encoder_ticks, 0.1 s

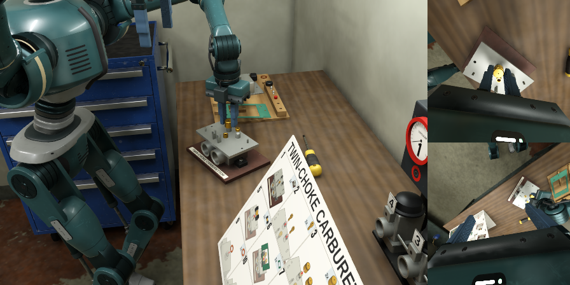R joints 148 32 -115 93 -42 98 -127, 389 -148 411, 0 0 -100, 0 100 0, 110. L joints 105 14 -115 85 -73 71 138, 485 41 103, 0 1 -100, 96 -29 -1, 23. Torso joints 419. Base. Camera 738 -925 674, -25 80 -54, 96 26 -5
3732,2407,735,3102,1565,3164,605,110,3240,2213,741,3019,1214,2861,3616,23,419,0,0,2048

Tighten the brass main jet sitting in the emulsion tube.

3732,2407,735,3102,1565,3164,605,110,3240,2213,741,3020,1214,2862,3617,16,419,0,0,2048
